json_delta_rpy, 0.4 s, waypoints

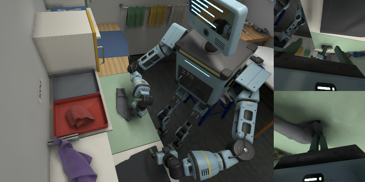R 454 -159 24, 20 -25 -95, -7 96 -27, 7. L 502 135 79, -36 -66 -67, 88 -48 0, 110. Base. Camera 923 271 1012, -49 -45 -75, -75 66 10

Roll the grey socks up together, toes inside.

{"right": {"position": {"x": -0.4, "y": 2.9, "z": 16.7}, "rotation": {"roll": 12.9, "pitch": 0.6, "yaw": 0.1}, "grip": 0.05}, "left": {"position": {"x": 0.0, "y": -0.1, "z": 0.1}}, "base": {"forward": 0.1, "left": -0.1, "turn_left": 0.0}}
